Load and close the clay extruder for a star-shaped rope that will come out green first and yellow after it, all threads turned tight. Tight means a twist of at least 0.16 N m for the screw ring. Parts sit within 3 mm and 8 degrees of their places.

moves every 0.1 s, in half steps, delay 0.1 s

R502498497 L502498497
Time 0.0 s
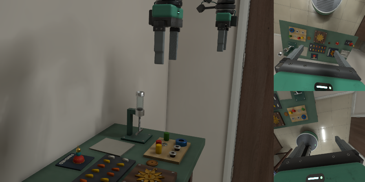C512 R577515501501600500538500592110e668439508 L516516417500600500463500407110e515472324

B504498496
B513494486
B525488474
B536482462
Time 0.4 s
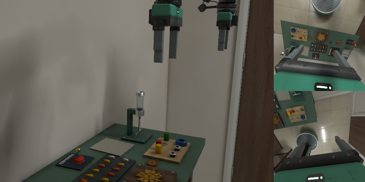C512 R579514505501600500541500591110e669439509 L516516422500600501460501408110e513472328

B543478454
B547476450
B547476450
B541479455
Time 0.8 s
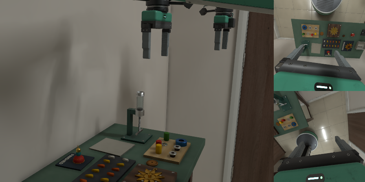C512 R585515531501600499553500585110e675439521 L512517458500600500448500415110e498472361

B533483463
B524488474
B512494487
hold
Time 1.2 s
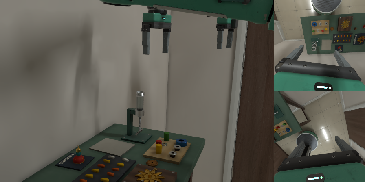C512 R594515548501600499561500579110e684440530 L514517482500600500440500420110e489472391

hold
hold
hold
hold
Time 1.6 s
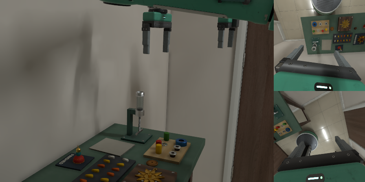C512 R595514546501600500561500579110e684439530 L514516481500600500440500420110e489472392

hold
L500498496
hold
hold
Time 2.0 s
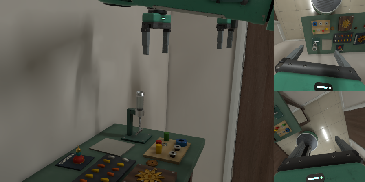C512 R594515548501600499561500579110e684439530 L514517482500600500440500420110e489472392

L502522490500488500460
L503548482500476500460
L503560477500470500460
L504560476500466500460
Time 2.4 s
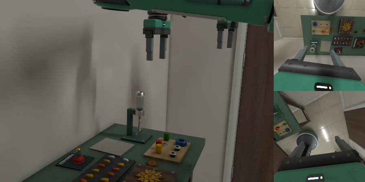C512 R594515548501600499561500579110e684439530 L514523480500600500449500414069e488475391

L505556476500462500471
L506556479500462500500
L506550481502462501500
L504550480500462500500
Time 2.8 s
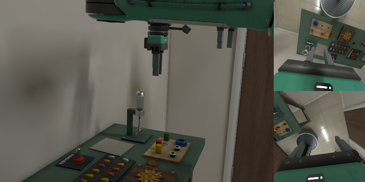C512 R594515547501600499561500579110e684439530 L515536476500600500474500403033e486481388

L503548482500462500500
L503548482500462500500
L503546482500462500500
L503546482500462500500
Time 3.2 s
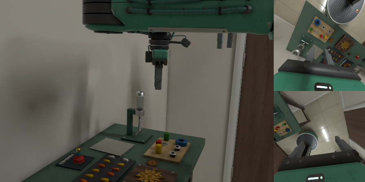C512 R594515547501600499561500579110e684439530 L516546472500600500503500400033e485486385

L505546483502462501500
L503544482502464501500
L503546482500462500500
L505546483500462500500
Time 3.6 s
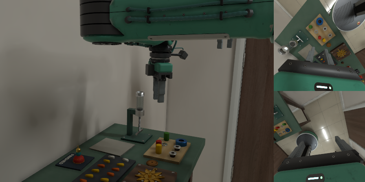C512 R594515547501600499561500579110e684439530 L516557469500600500531500405033e484492382

L505550483500462500500
L503550482500462500500
L503552482500462500500
L503556482502464501500
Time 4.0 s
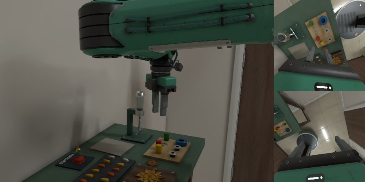C512 R594515547501600499561500579110e684439530 L517568466500600500556500417033e483498381

L504560480502464501500
L504562480500464500500e503532493
L503552486500472500500
L501538492500482500500
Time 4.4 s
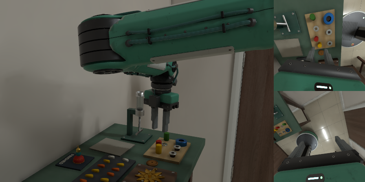C512 R594515547501600499561500579110e684439530 L518581462500600500576500435033e484505378

L502520494
L502504496502498501500
hold
hold
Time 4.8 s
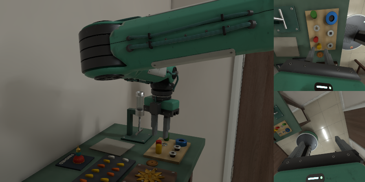C512 R594515547501600499561500579110e684439530 L518585462500600500580500440033e484508378

hold
hold
hold
L500496496
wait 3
L497512497
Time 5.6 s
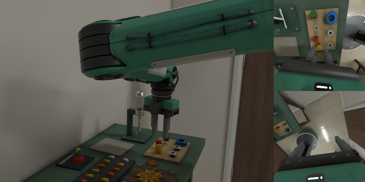C512 R594515547501600499561500579110e684439530 L518584461500600500580500439033e484508377

L496526494
L499536493
L498536495
L499530497500500500500
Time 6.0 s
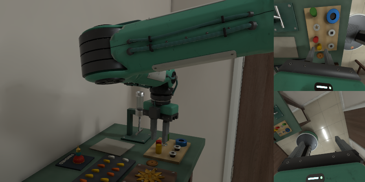C512 R594515547501600499561500579110e684439530 L517589461500600500580500440033e485510377

L499520497
L501510498
hold
hold
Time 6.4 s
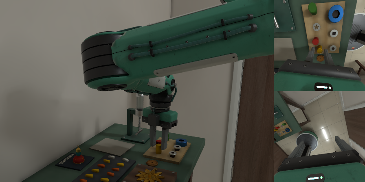C512 R594515547501600499561500579110e684439530 L517594461500600500580500440033e485513377

hold
hold
L501498498500500500486
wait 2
L502498496500500500497
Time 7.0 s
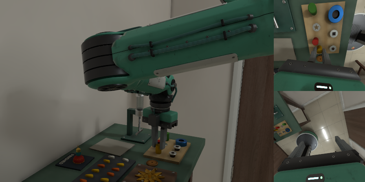C512 R594515547501600499561500579110e684439530 L517594461500600500580500440020e485513378

L500484500500494500500
L497462503500484500500
L494446509500474500496
L494440515500466500509
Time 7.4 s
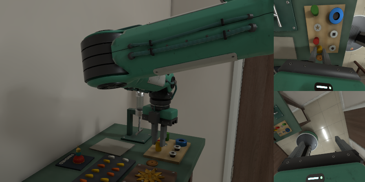C512 R594515547501600499561500579110e684439530 L517591461500600500583500444019e485512378

L492440519500464500500
L492444520500464500500
L492450519500464500500
L490452520502462501500
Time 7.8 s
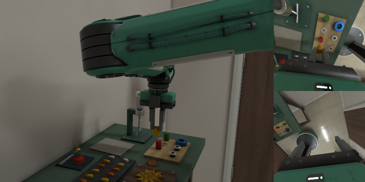C512 R594515547501600499561500579110e684439530 L515579466500600499594500467020e485507380

L490452520502462501500
L490456520500464500500
L492456520500464500500
L491456522500464500500
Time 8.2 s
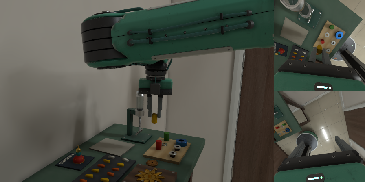C512 R594515547501600499561500579110e684439530 L513569470500600500600500494020e485503382

L491458522500462500500
L488458523500462500500
L488458525502464501500
L489458528502464501500
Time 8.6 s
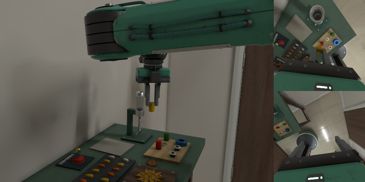C512 R594515547501600499561500579110e684439530 L511560476500600500598500522020e486499386

L489458528500462500500
L487456531500462500500
L485456537500464500500
L481460542499466502500
